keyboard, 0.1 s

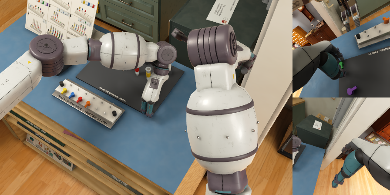R 201 697 545, 0 100 0, 76 0 65, 119, tips 21 -14 152, 30 130 154, 6 130 155. L 0 1159 761, -1 100 -3, 30 3 95, 38, tips 21 -29 153, 33 -87 155, 9 -87 154. Base. Camera 1189, -1 82 57, 100 2 0

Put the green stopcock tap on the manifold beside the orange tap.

L> x11 thumb 0 -2 0 index 0 2 0 middle 0 1 0
